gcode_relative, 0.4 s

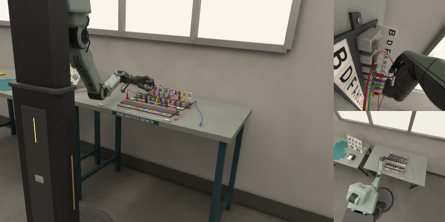R 785 -121 952, -3 -93 -37, 98 -10 19, 11, tips 22 35 128, 23 78 131, 8 52 90, -13 48 79. Base. Camera -963 -837 1400, 90 31 -31, 34 -94 7

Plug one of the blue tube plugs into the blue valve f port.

G91 G1 X0.2 Y7.0 Z52.0 A0.0 B0.0 C0.0 S11.6
